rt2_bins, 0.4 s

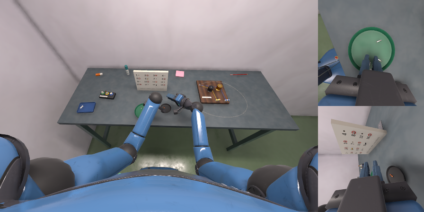R 622 -57 101, 64 68 -36, 0 -47 -88, 14. L 536 103 27, 17 32 -93, 88 -47 0, 14. Camera 101 2 759, 55 2 -83, 3 -100 0

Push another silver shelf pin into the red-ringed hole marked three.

0 128 128 128 128 128 128 218 128 128 124 128 128 128 218
